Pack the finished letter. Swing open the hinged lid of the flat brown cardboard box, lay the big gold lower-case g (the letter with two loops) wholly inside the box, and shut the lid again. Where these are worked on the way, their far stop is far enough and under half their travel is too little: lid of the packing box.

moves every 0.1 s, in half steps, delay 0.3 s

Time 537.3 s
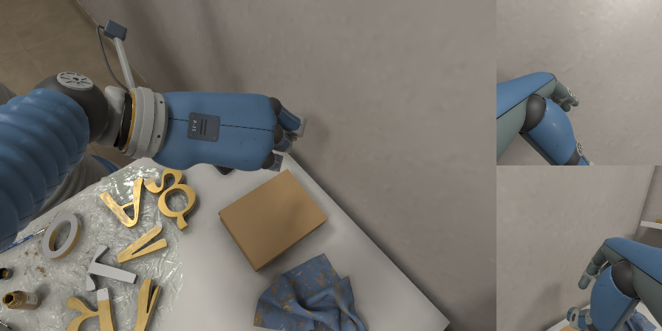C563 R514624332539586534592467478024t528540693i529609688m511569617r482565604e445522223 L451526420590483460463517409153t526517696i537333698m507332700r478331694e346539514

R493606532451498478500
R491608530451496474500
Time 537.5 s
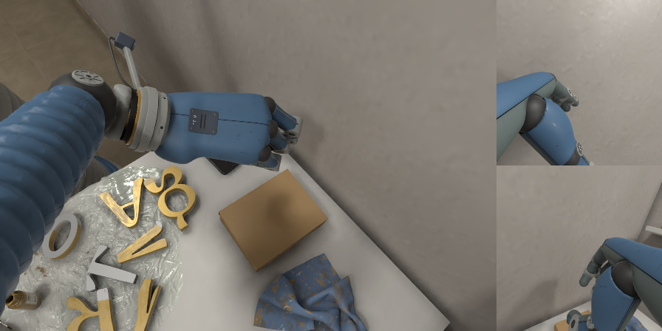C563 R514632334541588523591461484036t527532690i528618690m511570619r482565607e453530230 L451526420590483460463517409153t526517696i537333698m507332700r478331694e346539514

R491608528453496472500e540628621
R491606526453496470500e526628621
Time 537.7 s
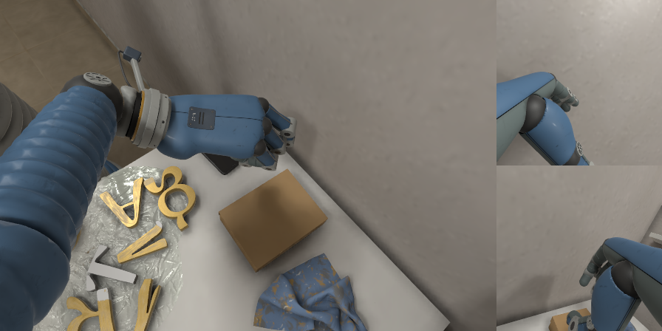C563 R515640335546588511589455490038t527531689i528619690m511570620r482565607e459539238 L451526420590483460463517409153t526517696i537333698m507332700r478331694e346540514

R491590522461496475500
R491558516
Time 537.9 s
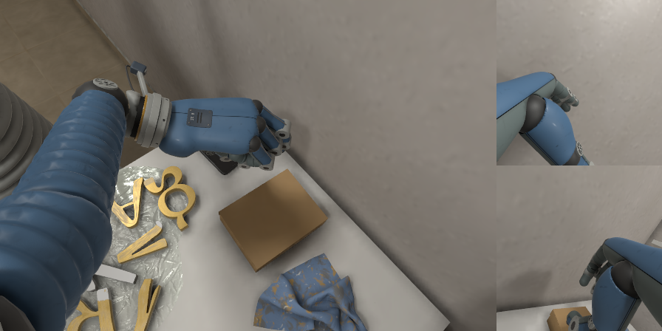C563 R515649337551586500586449497038t527531689i528619690m511570620r482565607e463549247 L451526420590483460463517409153t526517696i537333698m507332700r478331694e346540514

hold
hold
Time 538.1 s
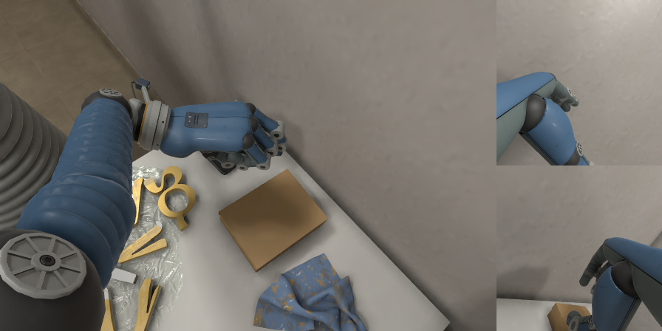C563 R515657338557581490582443504038t527531689i528619690m511570620r482565607e466558256 L451526420590484460463517409153t526517696i537333698m507332700r478331694e346540514

hold
L496498500
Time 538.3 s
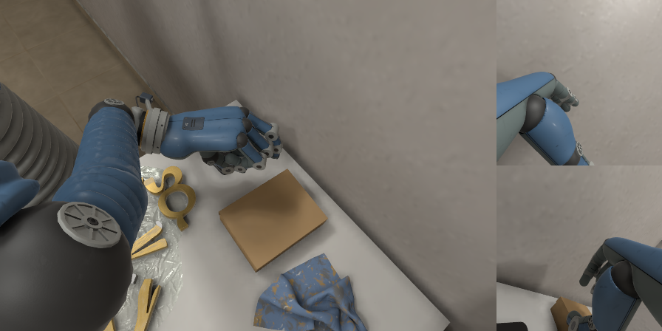C563 R515663340563576483578438511038t527531689i528619690m511570620r482565607e467566263 L451526420590484460463517409153t526517696i537333698m507332700r478331694e346540514

hold
hold
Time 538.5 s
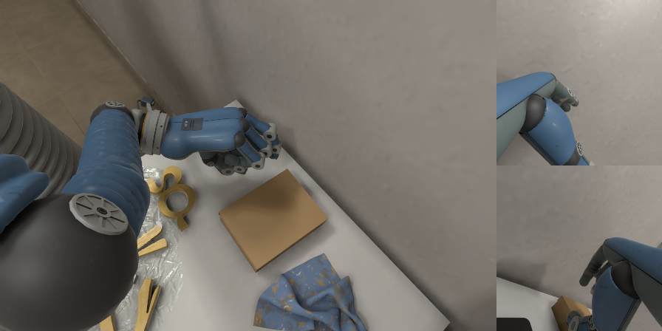C563 R515664340564575482577437512038t527531689i528619690m511570620r482565607e467567265 L451526420590483460463517409153t526517696i537333698m507332700r478331694e346539514

hold
R496494502
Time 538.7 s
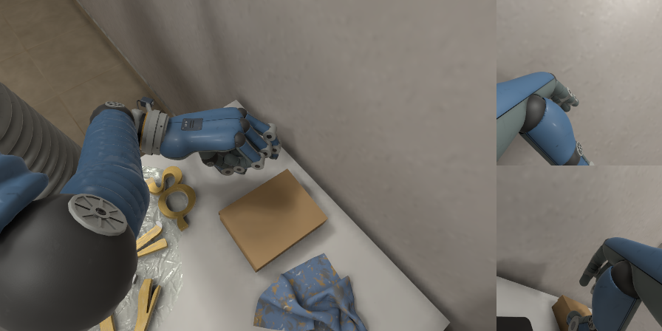C563 R514664340563575482577438512038t527531689i528619690m511570620r482565607e467567265 L451526419590483460463517409153t526517696i537333698m507332700r478331694e346540514

hold
hold
R496494500
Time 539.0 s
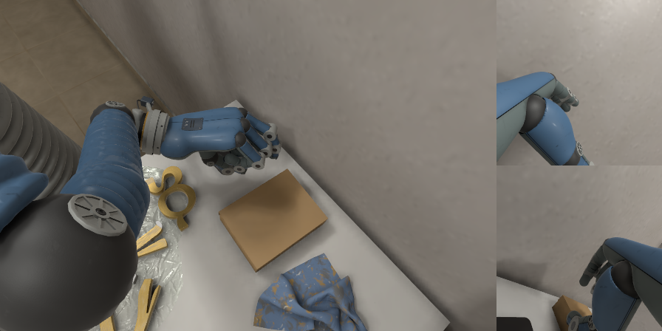C563 R514664340563575482577438512038t527531689i528619690m511570620r482565607e467567264 L451526420590483460463517409153t526517696i537333698m507332700r478331694e346540514

hold
hold
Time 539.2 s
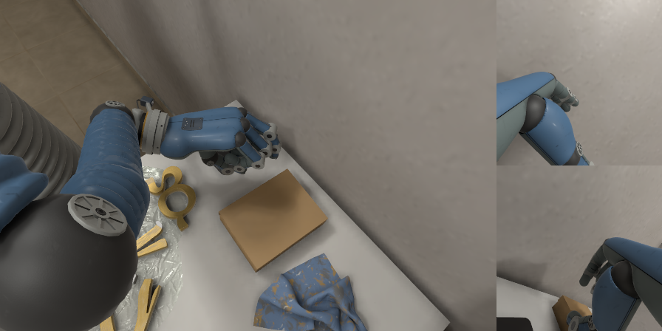C563 R514664340563575482577438512038t527531689i528619690m511570620r482565607e467567264 L451526420590483460463517409153t526517696i537333698m507332700r478331694e346540514

hold
R506522486494508494500
R517546473490514490500
R523566461488516490500
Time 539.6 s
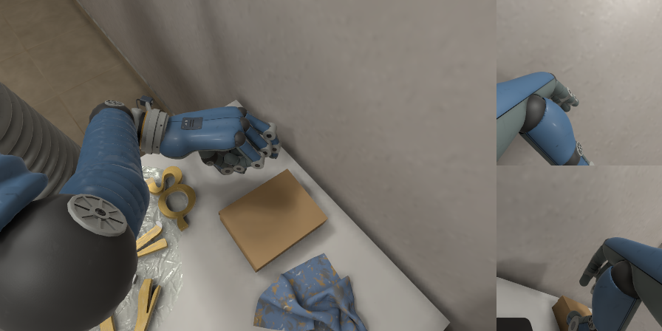C563 R514664340563575482578438512038t527531689i528619690m511570620r482565607e467567264 L451526420590483460463517409153t526517696i537333698m507332700r478331694e346540514

R526566457490514492500
R523546463e491528516
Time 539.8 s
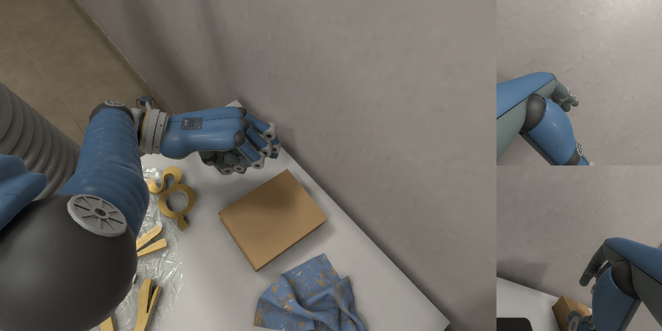C563 R514664340563575482577438512038t527531689i528619690m511570620r482565607e467567265 L451526419590483460463517409153t526517696i537333698m507332700r478331694e346540514

R519524467e494510500
R513502474498502500500e496498490
